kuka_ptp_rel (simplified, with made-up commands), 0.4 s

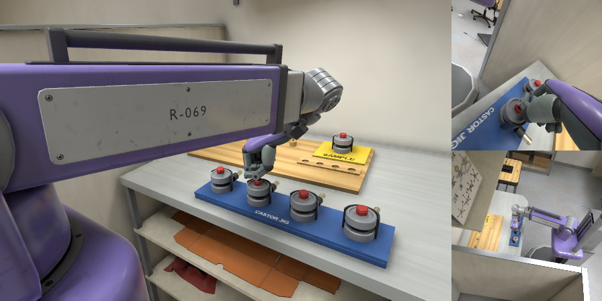R joints 16 84 32 33 -100 -114, 502 -35 63, -2 0 -100, -15 99 0, 0, tips 35 70 97, 18 34 78, 5 29 74, -8 26 69, -19 29 65. Torso joints 599. Base. Camera 28 -292 365, 75 54 -39, 57 -82 -7

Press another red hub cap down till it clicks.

PTP_REL {A1 -0.24, A2 1.22, A3 -3.3, A4 0.17, A5 -0.88, A6 0.89}
SET_thumb({thumb_x -1.3, thumb_y -3.7, thumb_z 3.3})
SET_index({index_x -1.3, index_y 0.3, index_z -0.2})
